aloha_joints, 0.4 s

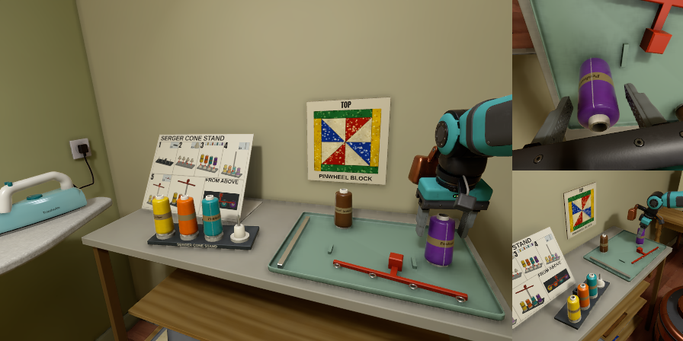R joints 8 -20 122 0 62 0, 504 -62 82, 26 -3 -97, 14 99 0, 70. Camera -54 282 379, 96 8 -25, 7 -100 -6
[0.140, -0.340, 2.134, 0.003, 1.086, -0.001, 0.64]

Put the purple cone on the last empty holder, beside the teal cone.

[0.141, -0.339, 2.137, 0.004, 1.082, -0.002, 0.34]
